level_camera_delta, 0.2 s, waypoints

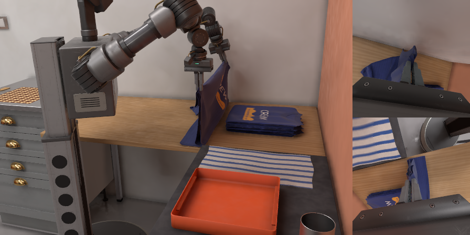R 83 363 1413, 2 100 5, -95 0 30, 5. L 263 362 1995, 34 89 30, 92 -26 -29, 5. Base. Camera 628, -1 33 94, 100 4 0

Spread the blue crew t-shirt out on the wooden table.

R497502500500500500502 L497502501500500500501 B500500500
